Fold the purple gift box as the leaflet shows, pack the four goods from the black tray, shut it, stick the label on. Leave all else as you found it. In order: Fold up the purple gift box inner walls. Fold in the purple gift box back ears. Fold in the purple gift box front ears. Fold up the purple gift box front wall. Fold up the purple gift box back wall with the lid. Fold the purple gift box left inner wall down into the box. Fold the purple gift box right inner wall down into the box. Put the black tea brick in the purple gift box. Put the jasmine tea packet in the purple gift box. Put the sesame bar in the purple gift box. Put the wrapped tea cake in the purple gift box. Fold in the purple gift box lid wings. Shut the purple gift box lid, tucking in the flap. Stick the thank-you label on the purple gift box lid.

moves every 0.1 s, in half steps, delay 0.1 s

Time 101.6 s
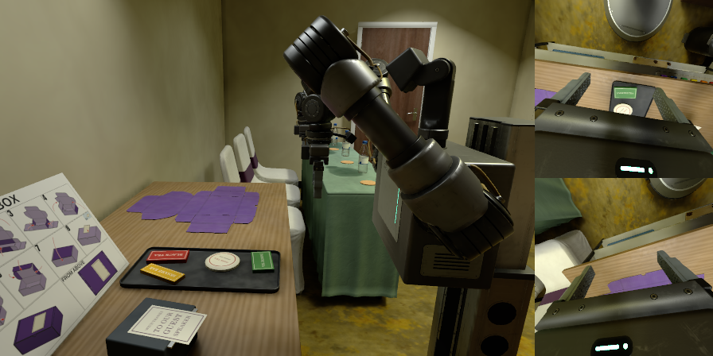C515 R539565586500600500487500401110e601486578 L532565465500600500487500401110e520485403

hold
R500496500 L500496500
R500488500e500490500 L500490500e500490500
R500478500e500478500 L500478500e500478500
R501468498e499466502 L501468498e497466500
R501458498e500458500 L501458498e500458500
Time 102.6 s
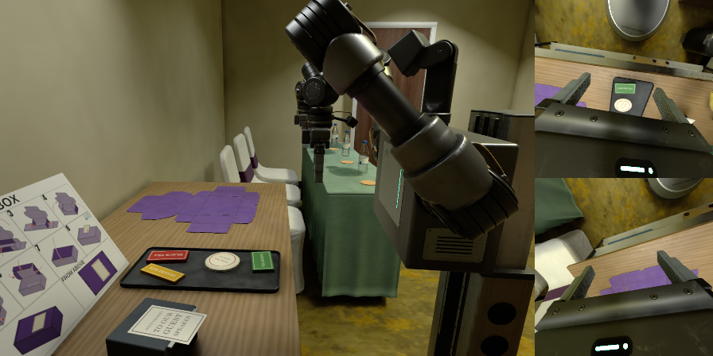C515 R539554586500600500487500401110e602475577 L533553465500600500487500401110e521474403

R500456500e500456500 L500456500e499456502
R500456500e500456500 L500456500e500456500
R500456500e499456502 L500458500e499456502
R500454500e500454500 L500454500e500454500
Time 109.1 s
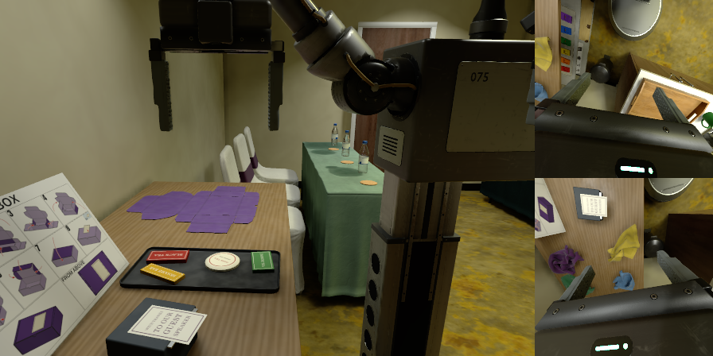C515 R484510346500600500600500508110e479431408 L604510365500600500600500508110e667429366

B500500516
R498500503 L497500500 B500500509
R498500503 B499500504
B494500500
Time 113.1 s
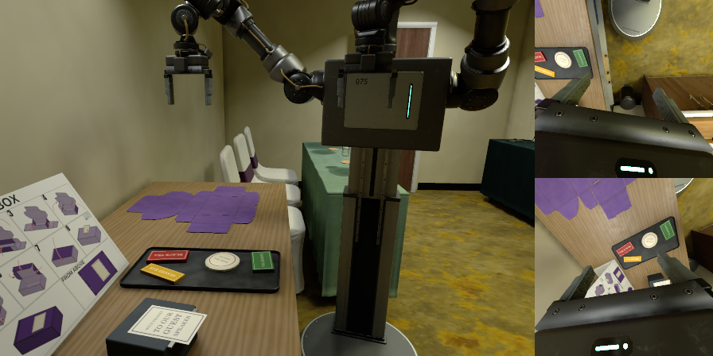C515 R442510499500600500594500467110e463431559 L559510467500600500594500466110e617429443

B500500418
B500500416
R502498501 B500500414
B500500415
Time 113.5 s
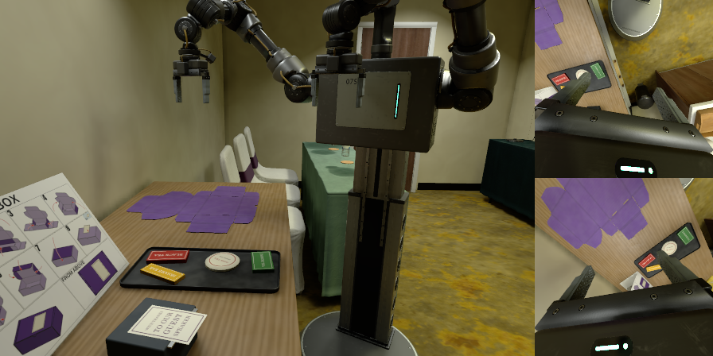C515 R437510538500600500583500445110e472431591 L543510479500600500583500445110e593430440

B500500412
B500500411
B500500413
B500500414
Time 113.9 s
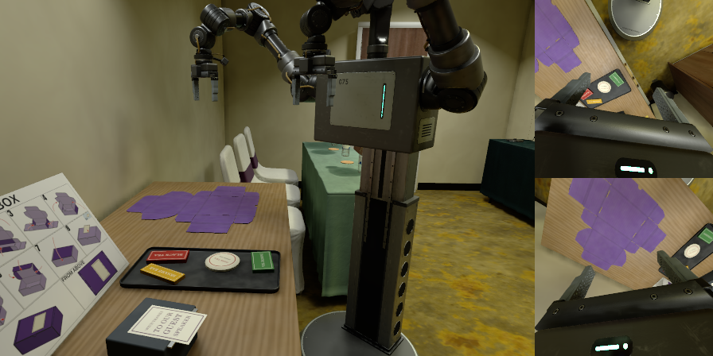C515 R443510579500600500566500425110e490431621 L530510494500600500566500425110e568430444

B500500412
B500500413
B500500417
B500500419
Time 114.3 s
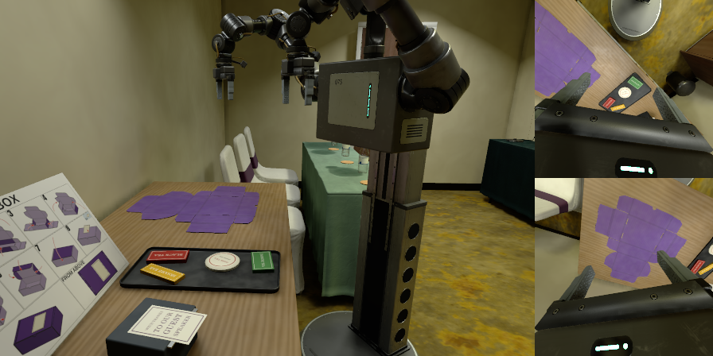C515 R459510616500600500545500411110e515431645 L521510513500600500545500411110e546429454

B500500419
B500500422
B500500427
B500500429
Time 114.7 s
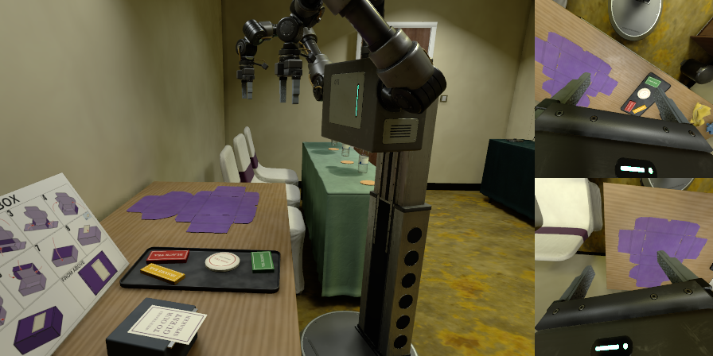C515 R481510646500600500523500403110e542431661 L517510531500600500523500403110e528429468

R500500497 B500500434
B500500438
B500500442
B500500446
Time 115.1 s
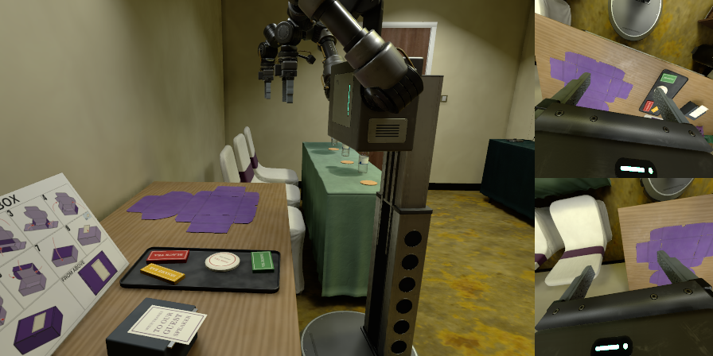C515 R505510667500600500503500400110e568431669 L517510547500600500503500400110e515429483

B500500451
B500500456
B500500461
R498498499 B500500467
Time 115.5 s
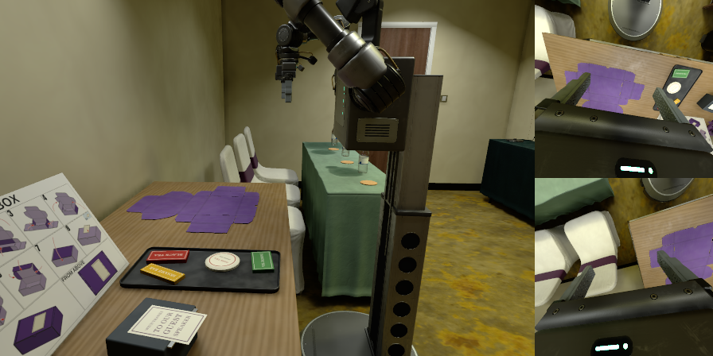C515 R525510679500600500488500401110e588431672 L520510558500600500488500401110e508429496

B500500473
B500500479
R498500496 B500500484
R497500498 L498500496 B500500490
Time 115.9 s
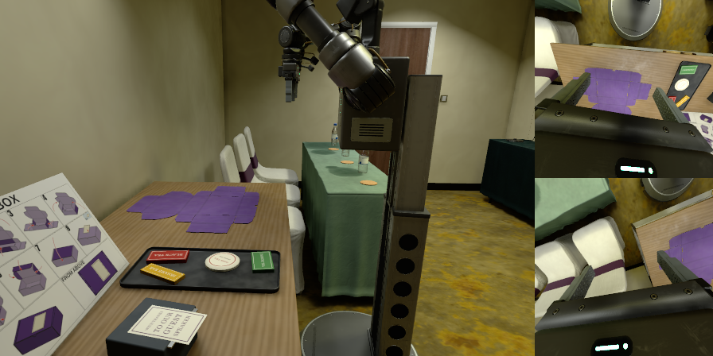C515 R537510685500600500480500402110e599431672 L522510565500600500480500402110e505429503

hold
hold
hold
R500500500
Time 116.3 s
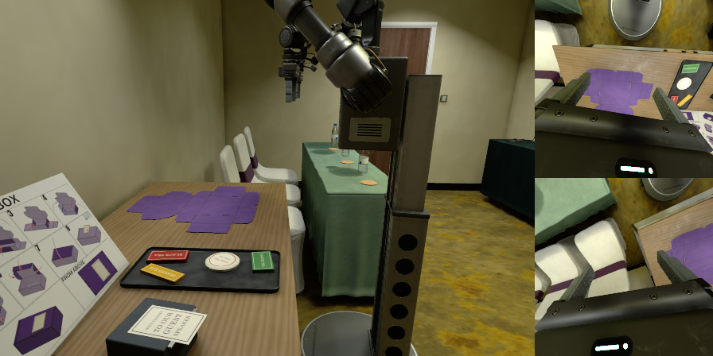C515 R540510685500600500478500402110e601431672 L522510566500600500478500402110e504430505

R502502504499498502500
R506508512498496503500
R510516520495492506500
R513524529493490510500
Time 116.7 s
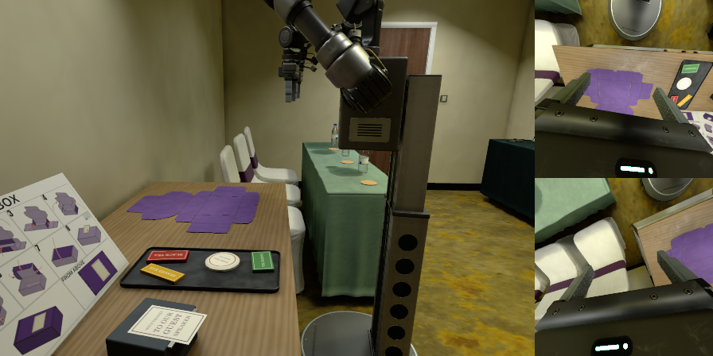C515 R540511686499600499480499402110e602432672 L522510565500600500478500402110e504430505

R514534535492484514500
R516544539491480516500
R518556540490476517500e544572545
R515570541489472519500e543588549
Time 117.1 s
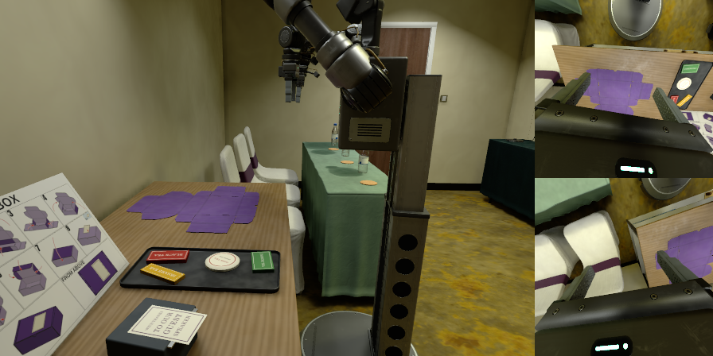C515 R542517692491599493490492401110e609440678 L522510565500600500478500402110e504430505

R508584536489468522500e538600550
R499600529491462523500e529610549
R487614518492456524500e517618547
R473624503494450525500e501628546 L500500500
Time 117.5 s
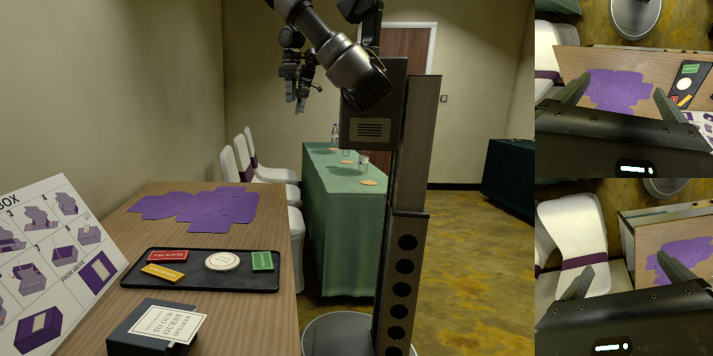C515 R544533700479596482513484402110e616459688 L522510565500600500478500402110e504430505

R458634486495444526500e484638543
R441636469499438529500e462634534
R425636450501432528500e441630529
R410628434505424531500e423626520
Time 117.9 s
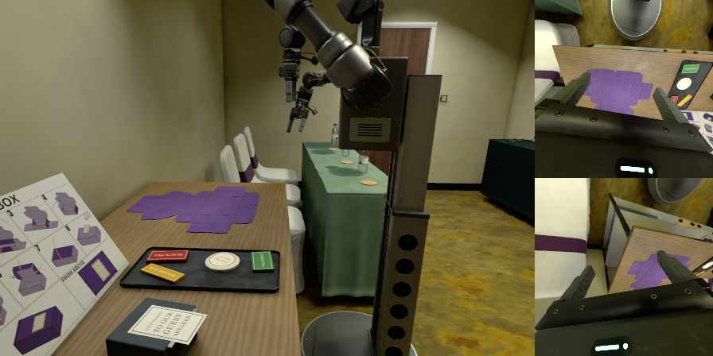C515 R537558698471591469551487415110e614485696 L522510566500600500478500402110e504430505

R399618418509420532500e402614512
R388606406514414532500e387598499
R384590398518412533500e373578491
R384574395522410534500e361560483
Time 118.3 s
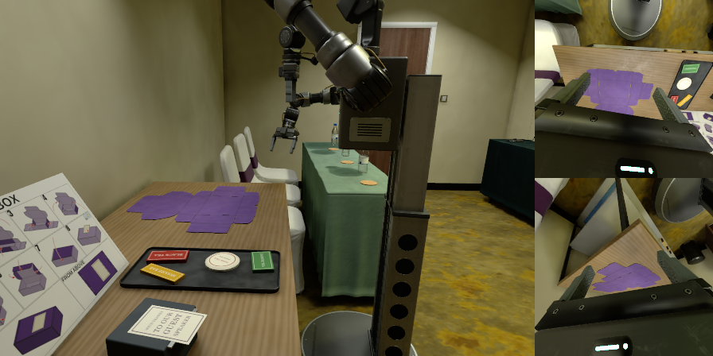C515 R518582683473586457588505453110e595508699 L522510566500600500478500402110e504430505

R384558398528408533500e360540471
R389540404531408532500e360520464
R395526410532410531500e363504457
R400514419534412528500e371490450
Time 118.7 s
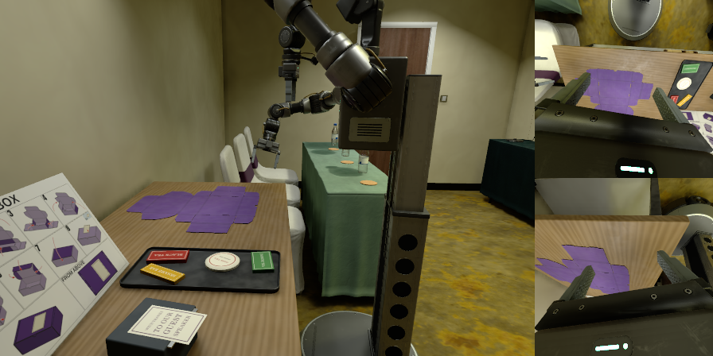C515 R495595663481588457594528517110e567517694 L522510566500600500478500402110e504429505

R407502431537416527500e377476447
R415494447537420524500e391468445
R421484459538426523500e401460445
R429480468536434519500e417456447
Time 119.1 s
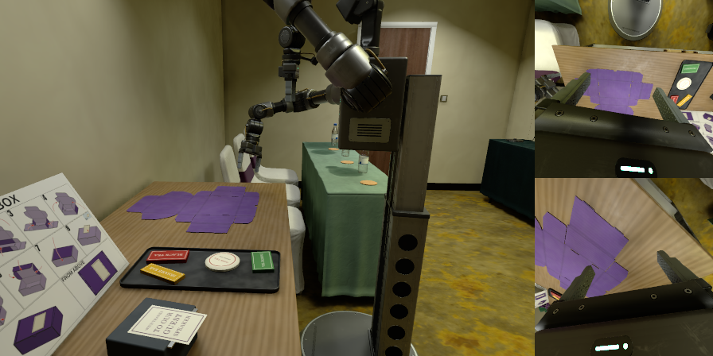C515 R476596650486594470562532572110e543513684 L522510566500600500478500402110e504430505

R436476475533442516500e430456451
R447476484529452514500e444462459
R457476488525462511500e459468465
R466480492520470507500e468472469
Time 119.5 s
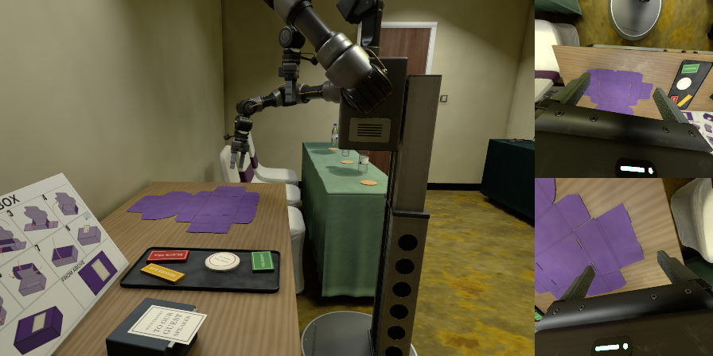C515 R463592644484598485524518595110e529505674 L522510565500600500478500402110e504430505

R476486495514480505500
R487492498508488503500
R496498499504496501500
hold
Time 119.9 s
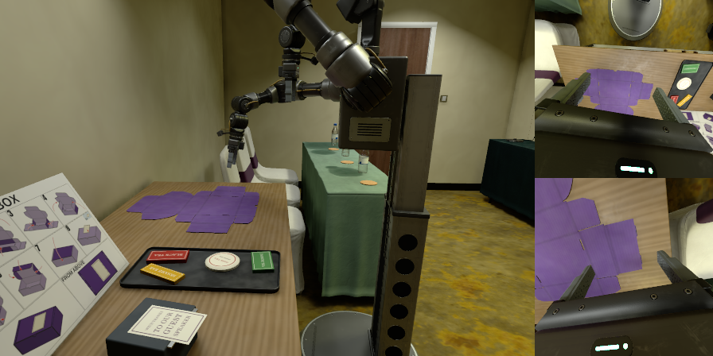C515 R458589643482598493508509599110e524501670 L522510565500600500478500402110e504429505

R502500501
hold
R501500498500500500470 L500500500500498500470
R501528498 L489514492502472501500
R501566498499500502500 L471536481502432504500
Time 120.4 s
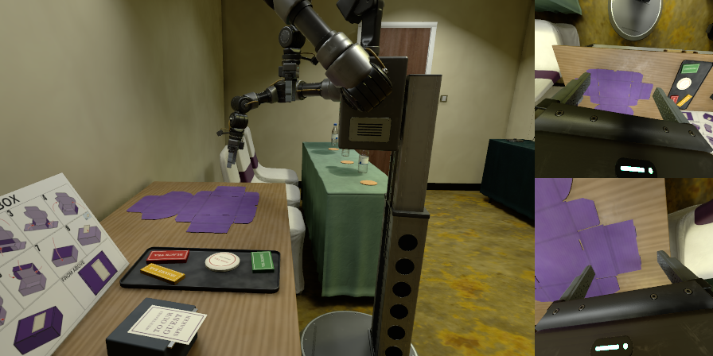C515 R458589644482598494507508599110e523501669 L522510566500600500478500402109e504429505

R501596498 L448564469504404505500
R497600498 L430584461505396504500e441554469
R498574499 L420598451506398502500e445550460
R501536498 L416606446508398503500e445556457
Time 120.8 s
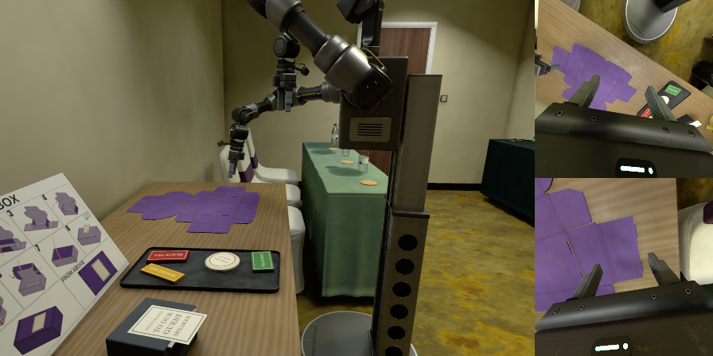C515 R458605643482598493507508599080e522511667 L513521561497600501532502405080e495437502

R501504498 L419604445508404503500
L421606445508408503500
L417606447508412503500
L415610447508412503500
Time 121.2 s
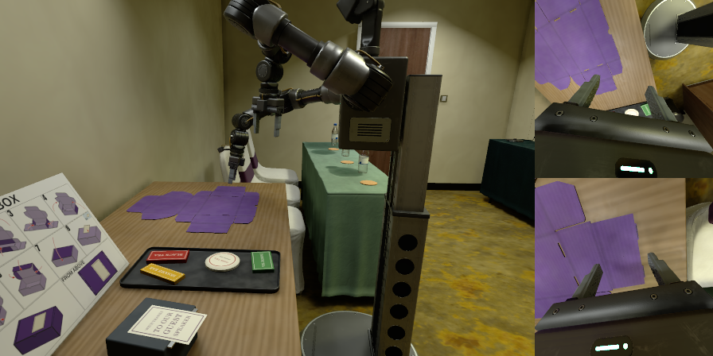C515 R458609643482598493507508599080e522513666 L497541550495600503584506446080e484450493

L415610447509412502500
L417610447510412503500
L419608448510414503500e470588446
L419608448512414501500e475600442
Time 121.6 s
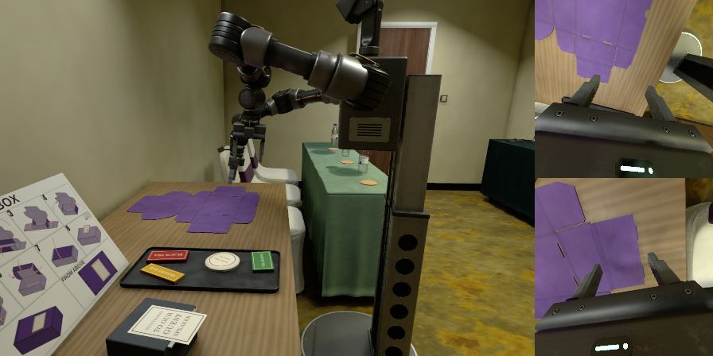C515 R458609643482598493507508599080e522513666 L480563540492600505600508504080e474469483

L416608448512412501500
L418610450514410501500
L420612451514406501500
L421610452517402500500
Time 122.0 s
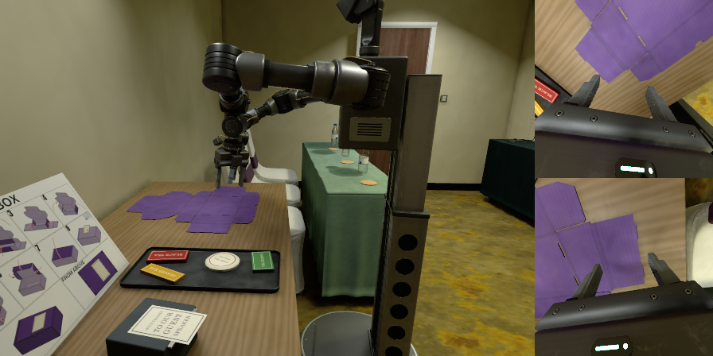C515 R458609643482598493507508599080e522513666 L465585530489599506580505560080e470489472

L429602458517398500500
L443588466518398499500
L463560480516422499500
L482528491
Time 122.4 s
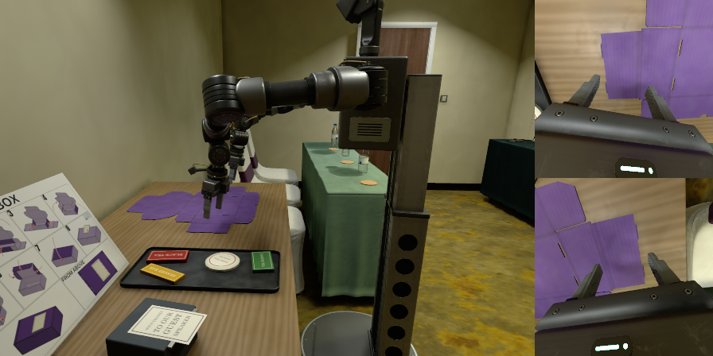C515 R458609643482598493507508599080e522513666 L451605522485599508524496597080e471507464

L494504501503490502500
hold
hold
R498518496 L499516504
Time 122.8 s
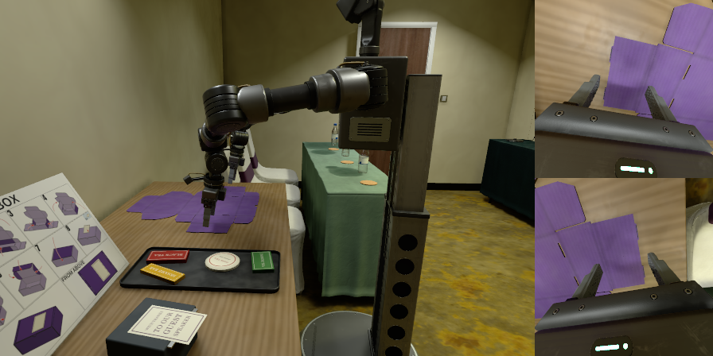C515 R458609643482598493507508599080e522513666 L449609521484598509507492599080e472511462

R496534492 L497534508
R497540490 L498540509499500502500
R496532495 L498530509
R498522496 L501520506
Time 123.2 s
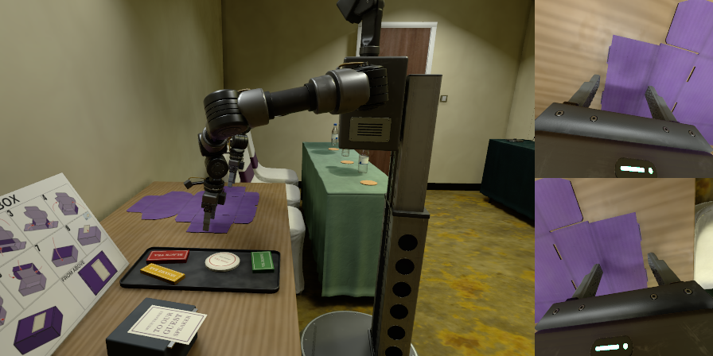C515 R457614642482598493507508599080e521517664 L448614522483598509507492599080e472515464

R500514497 L502514501
hold
R501508498 L500506500
hold
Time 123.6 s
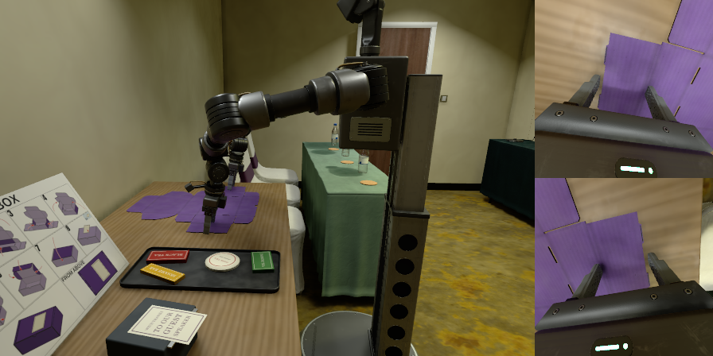C515 R457617642481598494507508599080e521518663 L449617522482598509508493599080e472517465

hold
R500504493 L502504501e498494503
R500504490 L501502506e498494503
R501502486 L501500513
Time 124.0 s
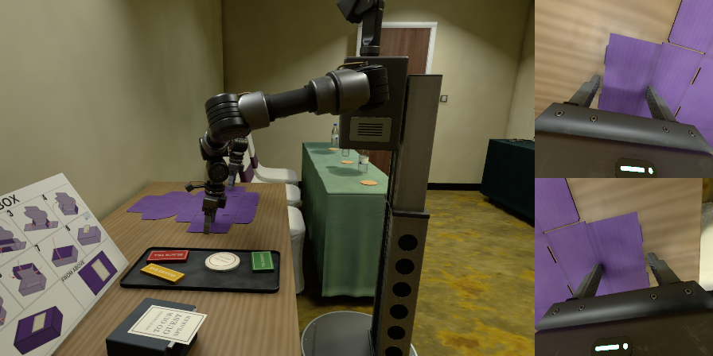C515 R457617642481598495507507599080e520518662 L449617522482598508507493599080e472516466

R503502480 L503500517
R512502474497502500500 L506500505503502500500
R525502466496504499500 L514500488503504500500
R542502454496506499500 L522500474503506500500
